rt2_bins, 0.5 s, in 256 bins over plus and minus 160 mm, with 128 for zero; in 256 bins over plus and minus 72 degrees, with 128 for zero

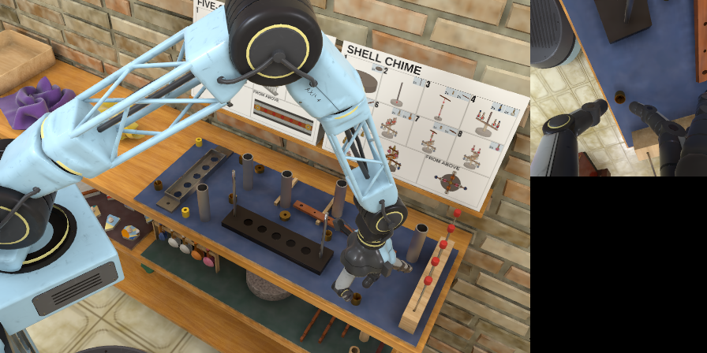R 648 -279 73, -1 1 -100, 100 0 -1, 35, tips 0 -31 176, 30 125 156, 0 28 178, -30 125 156. Camera 79 -702 1078, 42 58 -70, 82 -57 1

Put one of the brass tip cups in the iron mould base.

0 129 128 123 128 129 127 196 128 128 128 128 128 128 128 128 128 128 128 128
